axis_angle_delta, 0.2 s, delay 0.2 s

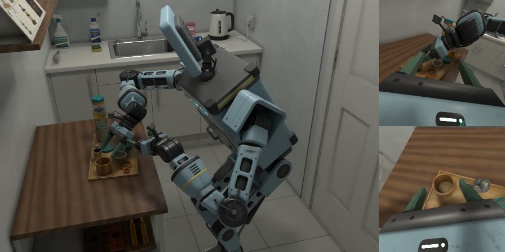R 553 -114 100, 72 21 -66, 28 -96 0, 81. L 438 -7 191, 27 -95 -17, -96 -28 -1, 88. Base. Camera 776 1268 939, -35 -81 -47, -91 41 -2

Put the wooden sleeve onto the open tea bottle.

right position: 0.8 0.1 -1.4
left position: 0.0 0.0 0.0
